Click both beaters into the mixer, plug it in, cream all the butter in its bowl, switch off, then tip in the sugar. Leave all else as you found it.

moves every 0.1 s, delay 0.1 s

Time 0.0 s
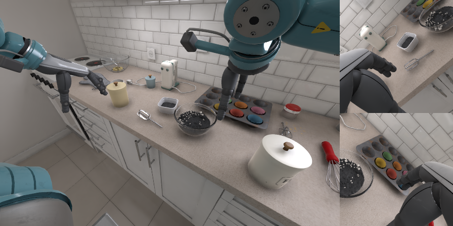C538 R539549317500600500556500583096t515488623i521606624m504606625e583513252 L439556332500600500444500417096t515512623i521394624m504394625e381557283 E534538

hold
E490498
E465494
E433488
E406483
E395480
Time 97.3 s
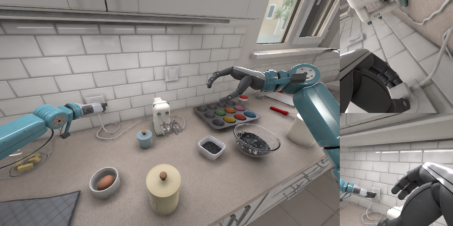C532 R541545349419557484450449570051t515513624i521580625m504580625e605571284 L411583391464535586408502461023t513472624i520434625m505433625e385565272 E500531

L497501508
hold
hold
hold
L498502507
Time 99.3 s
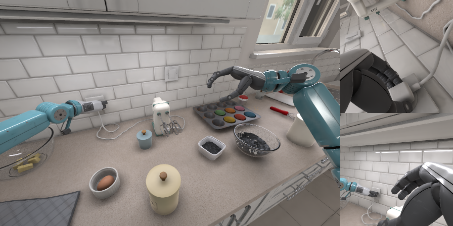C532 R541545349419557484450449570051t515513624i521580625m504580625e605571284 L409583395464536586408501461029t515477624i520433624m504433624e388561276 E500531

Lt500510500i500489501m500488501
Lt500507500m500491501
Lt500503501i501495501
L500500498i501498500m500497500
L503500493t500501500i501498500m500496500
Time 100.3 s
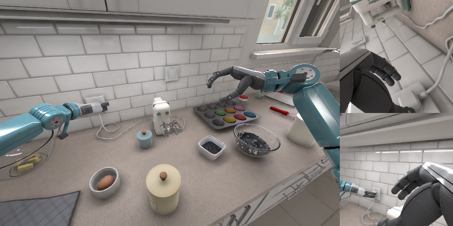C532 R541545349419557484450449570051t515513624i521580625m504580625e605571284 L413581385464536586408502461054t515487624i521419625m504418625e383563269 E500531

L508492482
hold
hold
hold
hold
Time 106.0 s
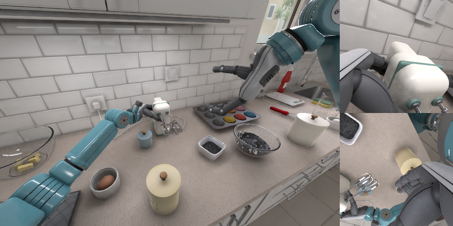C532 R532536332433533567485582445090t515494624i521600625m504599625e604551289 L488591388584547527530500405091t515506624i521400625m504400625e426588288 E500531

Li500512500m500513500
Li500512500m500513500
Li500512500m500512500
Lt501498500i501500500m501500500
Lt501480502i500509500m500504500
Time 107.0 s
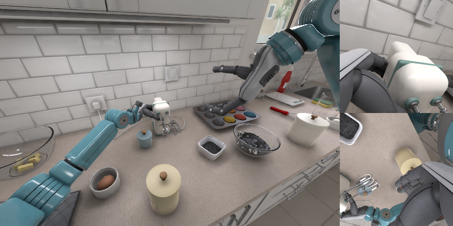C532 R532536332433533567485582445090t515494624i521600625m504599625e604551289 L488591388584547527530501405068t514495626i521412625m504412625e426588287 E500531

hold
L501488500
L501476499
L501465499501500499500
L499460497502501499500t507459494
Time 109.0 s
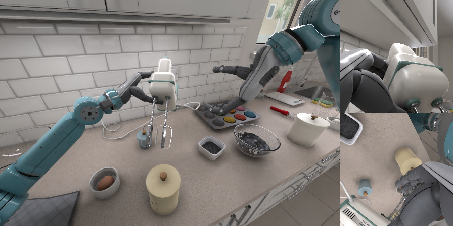C532 R532536332433533567485582445090t515494624i521600625m504599625e604551289 L495544351593531519492569428068t515498625i519415626m503415625e406584281 E500531

L506488468517509500500
L504491479511506499500
L502495492504503499500
L500497499
hold
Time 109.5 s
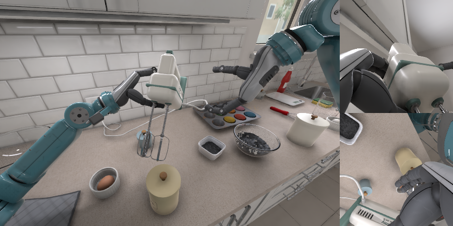C532 R532536332433533567485582445090t515494624i521600625m504599625e604551289 L497540340595527514485581444068t516498625i521415626m504415625e404586278 E500531

hold
L500498499501500499500
R498500499
R486503499
R472505499t500501500i500499500m500499500 Lt502456494
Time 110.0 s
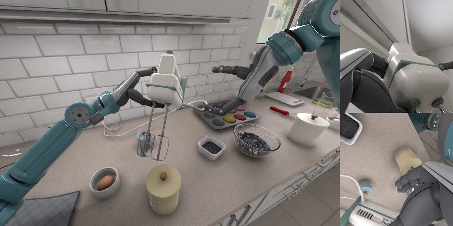C532 R532536332433533567485582445090t515494624i521600625m504599625e603551289 L497540340595527514485582444068t516498625i521415626m504415625e404586278 E500531

R464507501499500500500
R464508504
R471508507
R478507509
R483507511
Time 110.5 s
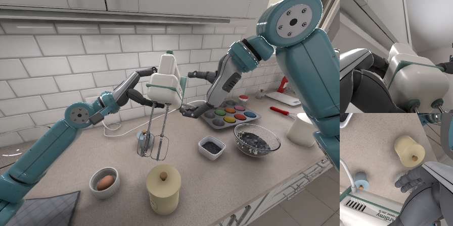C532 R515540334433534566485581444089t515495624i521599626m504599625e593551294 L497540340595527514485581444068t514498625i521415626m504415625e404586278 E500531

R484507513
R485507514
R486507513
R491504508
hold
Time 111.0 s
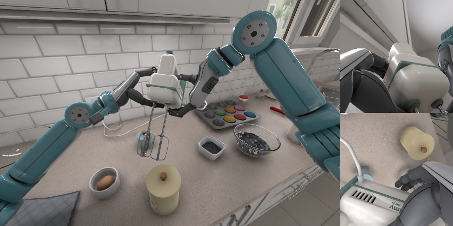C532 R507544341433534566485581444089t515495624i521599626m504599625e586552297 L497540340595527514485581444068t514498625i521415626m504415625e404586278 E500531

hold
R500500499t500503500i500498500m500498500
Rt500508500i500493500m500492500
Rt500512500i500489500m500488500
Rt500512500i500489500m500488500
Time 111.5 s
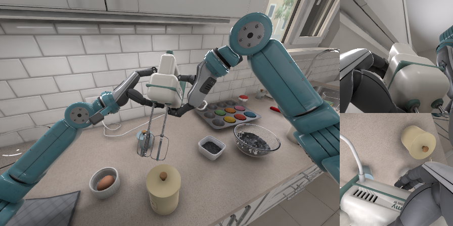C532 R506544342433534566485581444079t515500624i521594626m504594625e585552297 L497540340595527514485581444068t514498625i521415626m504415625e404586278 E500531

Rt500512500i500495500m500488500
Rt500506500m500498500
Rt501524498i500486500m500493499
Rt502541493i499474498m500487498
Rt503547489i499469496m500483497
Rt503547488i499467495m500481497
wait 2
Rm501481497
L500499499t503464497i500524496m500513497
Lt501486500i500509499m500505499
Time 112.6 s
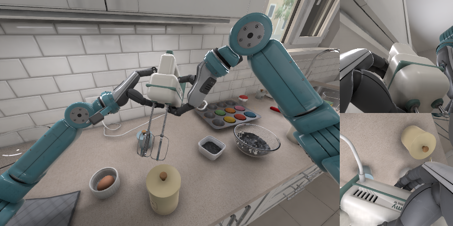C532 R506544342433533567485581444067t515507624i521589625m504589625e585552297 L497540340595527514485581444068t514498625i521415626m504415625e404586278 E500531

Lt500501500i500499500m500499500
Lt500501500
Lt500501500i500498500m500498500
Lt500500501i501497500m500497500
Lt500503501i501493500m500493500
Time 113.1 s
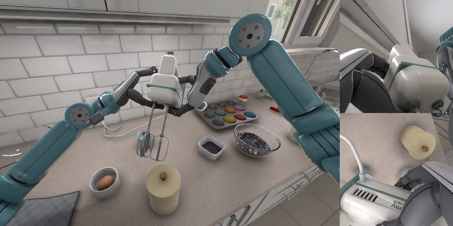C532 R506545342433534566485581444067t517507624i521590625m504589625e585552297 L497540340595526514486582444074t514502624i520414626m504413625e404587278 E500531

Lt501507500i501485500m500488500
Lt501506499i501484499
Lt502504499i502487498
Rt500546488 L500499499t501499500m501500499
L491497497t501489503i501505501m501504500
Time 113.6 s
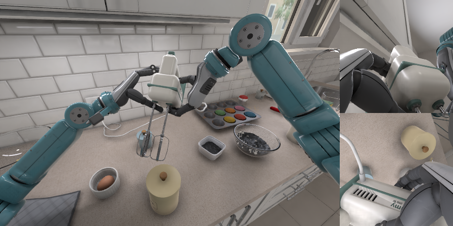C532 R506545342433534566485581444067t518508624i521590625m504589625e585553297 L497540340595526514486582444096t515511623i521397625m504401626e404587278 E500531

L480494496t500476504i500516503m500509500
L472492495t501463503i499524503m500512500
L467490495t500473502i500516502m500508500
Rt499546488 L461487494t500487500i500507500m500503500
L452483493t500496499i500502499m500499500e478494484
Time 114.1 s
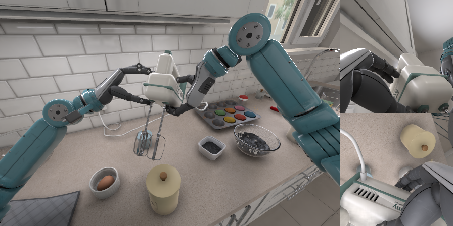C532 R505544342433533566484581444067t516508624i520590625m504589625e585552297 L485537338595527514485582444067t515493627i520411628m504413625e400587274 E500531

L451486492t500518497i501487498m500488500
L454488493t500521497i501485498
L470492495t500516498
hold
hold
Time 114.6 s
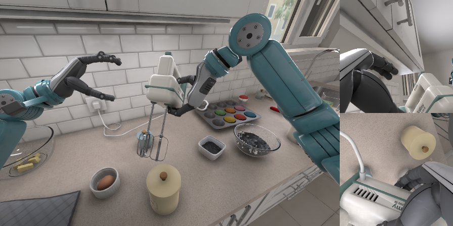C532 R506545342433534566485581443067t516508624i521590625m504590625e585552297 L463530335595526514486582445088t515504625i521402626m504401625e391585267 E500531

L501500500
hold
R494495503504500499500 L492499505502499503500
R481492510512501496500 L477496517506496510500
R470490517518502494500 L465494527509494515500
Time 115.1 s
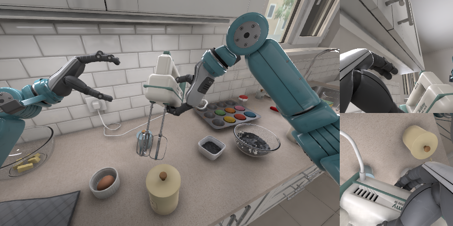C532 R504544343434532568486584447067t516508624i521590625m504590625e584552298 L461530337594530516483583446090t515506624i521401626m504401625e390584267 E500531

R466489519520502493500 L460494531510494516500
R467488519520503493500 L461494531510494516500
R468489519521503493500 L463494530510493517500
R468490519521503492500 L462494530510493517500
R467490520520503492500 L461494530510493516500
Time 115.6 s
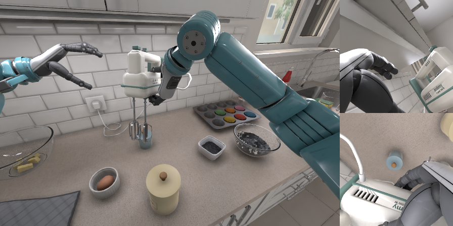C532 R487539354440515579498598480067t514508624i521590625m504591625e571544300 L440528354579551533463583459090t515506624i521401626m504401625e391572275 E500531

R467489520520503493500 L461495530510493516500
R467490520521502493500 L462495531510493517500
R474491516518502494500 L470495525508494514500
R487494508 L484497512
Rt508544489m500478496
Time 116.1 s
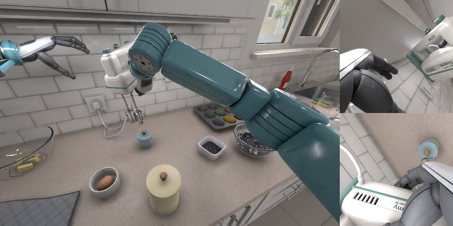C532 R471535364444496583511599512067t510509624i521590625m504591625e555539299 L421526369560563550446577467090t515506624i521401626m504401625e395554283 E500531

hold
R501497500501500501500t510544489
hold
L500500499501500500500
hold
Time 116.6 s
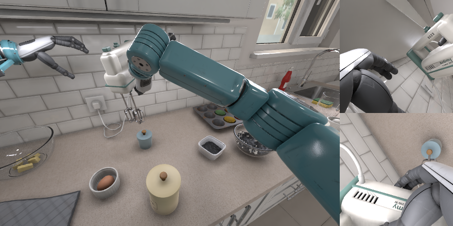C532 R471534364444495583511599513067t513508624i521590625m504591625e554539299 L421526369559563550446577467090t515506624i521401626m504401625e395553284 E500531

Rt508545489m500479497 L500499499
R500498499 B499502501
B497508503
B495518506
L498500498500500500500 B491528509
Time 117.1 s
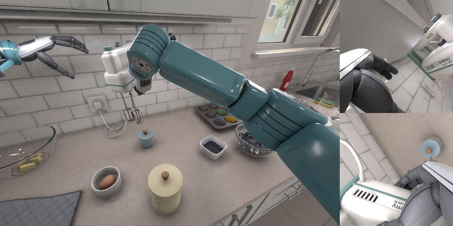C532 R471534365445495583511599513067t515508624i521591625m504591625e554539299 L420526369559563551445577467090t515506624i521401626m504401625e395553284 E500531

L497500499 B488537512
B485545514
R499497498 L499499498 B483551517
B482556519
B480559519
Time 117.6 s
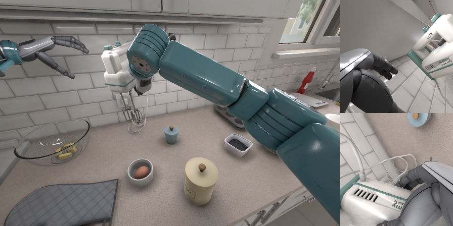C532 R471534364444495583511599513067t516508625i521591625m504591625e558539300 L421526369559563551445577467090t515506624i521401626m504401625e399553285 E500531

B479561520
B479562520
B480560520
B481557519
B483553518
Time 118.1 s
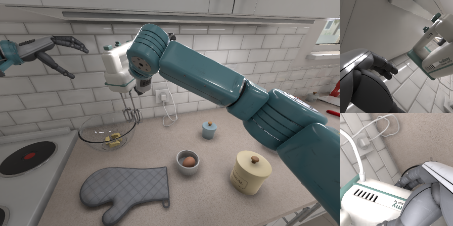C532 R471534364444495583511599513067t516508625i520591625m504591625e558539300 L421526369559563551445577467090t515506624i521401626m504401625e399553285 E500531

B485547516
B487540513
B489532510
B492523508
Rt504545488i500465495 B496513505
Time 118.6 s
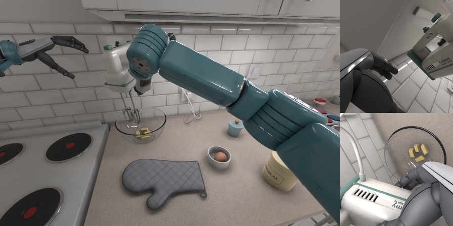C532 R471534364445495583511599513067t516508625i520591625m504591625e556539300 L421526370559563551445577467090t515506624i521401626m504401625e397553284 E500531

hold
hold
hold
hold
hold
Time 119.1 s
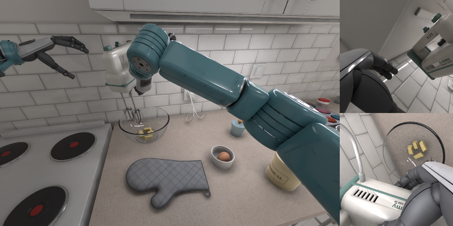C532 R471534364445495583511599513067t515508624i521590625m504591625e554539299 L421526369559563551445577467090t515506624i521401626m504401625e395553283 E500531

hold
hold
hold
hold
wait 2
Lt511493502i500494498m500498500
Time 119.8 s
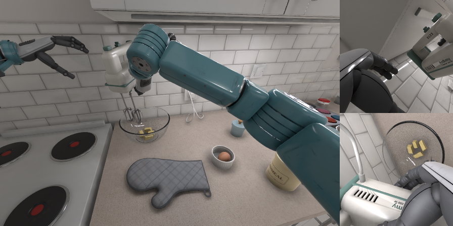C532 R471534364445495583511599513067t515508624i521590625m504591625e554539299 L421526369559563551445577467090t515506624i521401626m504401625e395553284 E500531

Lt541469498i501485494m500486499
Lt558441482i504467482m500466492
Lt546419462i504466479m500457484
Lt505417452i504472478m500466483
Lt483443464i502485486m500478484
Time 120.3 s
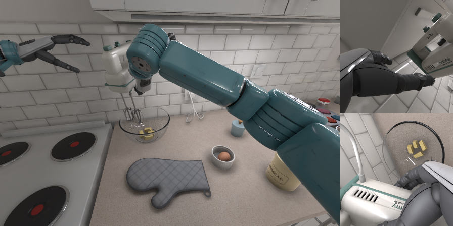C532 R471534364445495583511599513067t515508624i521590625m504591625e554539299 L421526369559563551445577467069t574454610i524372611m504370619e395553284 E500531

Lt485475485i501496496m500492493
Lt491495498i498507507m500502501
Lt496510508i492534525m500533518
Lt489524512i490566528m500583509
Lt478538509i493576519m502596475
